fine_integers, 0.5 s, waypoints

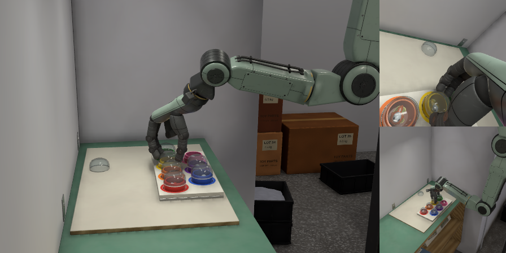R 529 -200 60, 0 0 -100, 57 -82 0, 42, tips 19 24 149, 31 86 150, 8 86 150, -13 51 68. Base. Camera 906 919 464, -35 -90 -27, -93 36 1
52912,-20017,6011,-29943,-9437,-59,4214,1886,2439,14870,3089,8559,15036,830,8567,14973,-1340,5128,6813,0,0,0

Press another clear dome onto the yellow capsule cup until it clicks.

52808,-19983,5715,-29949,-9433,-54,4467,1881,2327,14873,3086,8665,15036,831,8671,14974,-1339,5156,6841,-3,1,-3
